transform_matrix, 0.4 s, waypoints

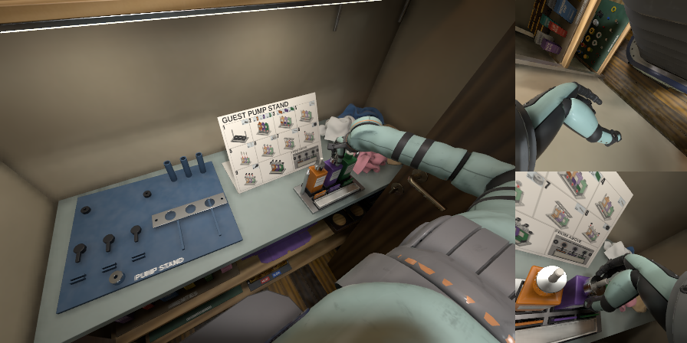R 375 -564 981, -1 0 -100, 78 -63 -1, 42, tips 12 12 105, 20 66 105, 5 67 105. L 24 325 612, -48 23 -85, -86 5 50, 39, tips 13 -4 104, 12 -75 105, 6 -36 62. Base. Head -31 46. Camera 74 -44 1483, 57 -36 -74, -52 -85 2
right matrix: 0.630 0.776 -0.011 0.375 0.776 -0.630 0.003 -0.564 -0.005 -0.010 -1.000 0.981; gripper: 0.042; thumb: 0.012 0.012 0.105; index: 0.020 0.066 0.105; middle: 0.005 0.067 0.105
left matrix: -0.156 -0.865 -0.478 0.024 -0.972 0.046 0.232 0.325 -0.179 0.500 -0.847 0.612; gripper: 0.039; thumb: 0.013 -0.004 0.104; index: 0.012 -0.075 0.105; middle: 0.006 -0.036 0.062
base: 0.000 0.000 0.000
head: -0.548 0.803

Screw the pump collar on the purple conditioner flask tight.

right matrix: -0.126 0.992 -0.012 0.375 0.992 0.126 0.003 -0.565 0.004 -0.011 -1.000 0.982; gripper: 0.043
left matrix: -0.156 -0.864 -0.479 0.024 -0.972 0.047 0.232 0.325 -0.178 0.502 -0.846 0.612
